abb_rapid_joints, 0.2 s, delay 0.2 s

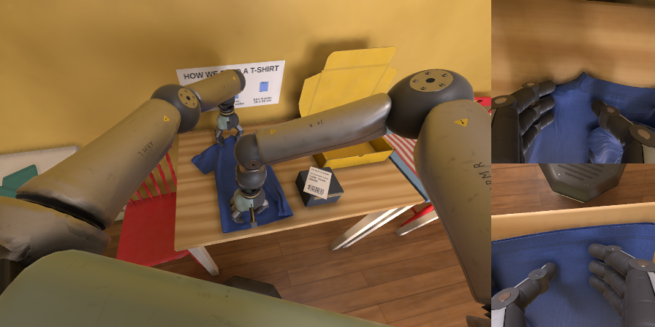R joints 98 -2 -115 105 -63 2 83, 390 58 19, 0 1 -100, -38 93 1, 40, tips 0 -30 145, 23 28 146, 0 28 147, -23 28 147. L joints 89 1 -138 25 -63 42 -123, 716 210 20, 0 0 -100, 37 -93 0, 46, tips 0 32 145, 23 -31 147, 0 -31 147, -23 -31 147. Torso joints 684. Base. Head 11 52. Camera 129 16 624, 60 12 -79, 20 -98 0
T_ROB_R: MoveAbsJ [98.3,-1.7,-115.3,104.7,-62.8,1.7,82.8], vmax, fine, tool0;
T_ROB_R: g_MoveTo 39.8;
T_ROB_R: Set_thumb [0.0,-29.5,144.6];
T_ROB_R: Set_index [23.0,28.0,146.4];
T_ROB_R: Set_middle [0.0,28.0,146.6];
T_ROB_R: Set_ring [-23.0,28.1,146.5];
T_ROB_L: MoveAbsJ [88.7,1.2,-138.4,25.4,-62.9,41.7,-122.9], vmax, fine, tool0;
T_ROB_L: g_MoveTo 45.7;
T_ROB_L: Set_thumb [0.0,32.3,144.7];
T_ROB_L: Set_index [23.0,-30.9,146.5];
T_ROB_L: Set_middle [0.0,-31.2,147.1];
T_ROB_L: Set_ring [-23.0,-31.3,147.0];
Set_torso [684.3];
Set_base [0.0,0.0,0.0];
Set_head [11.5,51.7];

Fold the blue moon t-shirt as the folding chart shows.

T_ROB_R: MoveAbsJ [100.7,-1.7,-114.8,106.3,-62.7,3.4,84.3], vmax, fine, tool0;
T_ROB_R: g_MoveTo 41.3;
T_ROB_R: Set_thumb [0.0,-30.3,144.8];
T_ROB_R: Set_index [23.0,28.9,146.6];
T_ROB_R: Set_middle [0.0,28.0,146.9];
T_ROB_R: Set_ring [-23.0,28.0,147.3];
T_ROB_L: MoveAbsJ [91.7,4.3,-131.6,30.1,-67.5,35.9,-125.7], vmax, fine, tool0;
T_ROB_L: g_MoveTo 19.6;
T_ROB_L: Set_thumb [0.0,13.0,139.7];
T_ROB_L: Set_index [23.0,-20.8,144.5];
T_ROB_L: Set_middle [0.0,-19.8,144.8];
T_ROB_L: Set_ring [-23.0,-20.0,144.7];
Set_head [11.3,51.7];
